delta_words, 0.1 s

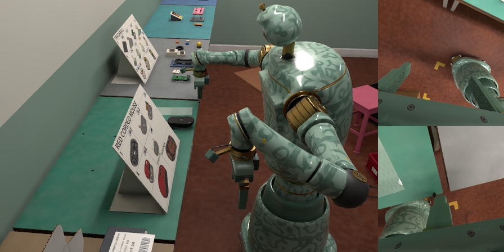R 48 870 1656, 1 100 10, 10 -10 99, 0. L 133 706 788, 0 100 0, -4 0 100, 110. Base. Camera 903, 0 53 85, 100 1 0

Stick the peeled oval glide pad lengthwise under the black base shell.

R down 5 away 8 tipaway 5 L right 0
